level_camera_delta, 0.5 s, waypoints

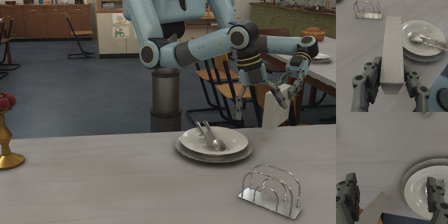R 267 346 931, 29 96 -4, -96 29 -2, 104. L 399 350 1143, -52 57 -64, -78 -1 63, 34. Camera 518, 0 34 94, 100 0 0

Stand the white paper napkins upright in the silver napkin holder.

R464527412446456494500 L500500500500500500498
